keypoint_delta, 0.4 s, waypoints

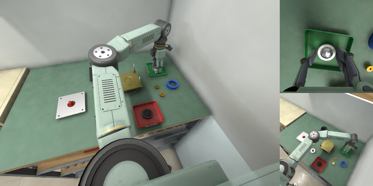R 111 492 607, 0 100 0, 31 0 -95, 61. Base. Head -15 52. Camera 519, 0 79 62, 100 0 0

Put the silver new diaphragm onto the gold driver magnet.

R500501500504500487497499512 B500500500
